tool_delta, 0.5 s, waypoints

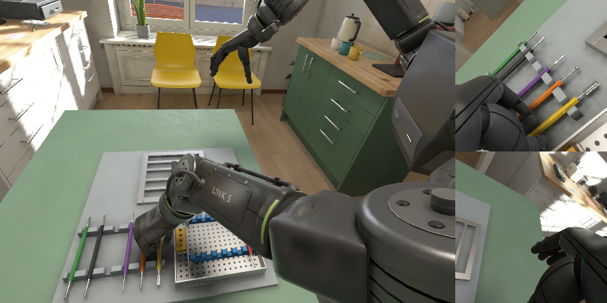R 30 220 605, 0 100 0, -95 0 32, 81, tips 13 -10 103, 18 89 104, 3 90 105, -11 90 102, -24 88 86. L -98 455 271, 10 99 2, 98 -10 19, 6, tips 13 -26 105, 13 -53 105, 5 -37 62, -8 -34 56, -18 -33 50. Base. Camera 481, 6 61 79, 100 -9 0

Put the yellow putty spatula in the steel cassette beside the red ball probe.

R500500500 L500500500500500500495t500496499i500508500m500500500r500500500l500500500 B500500500
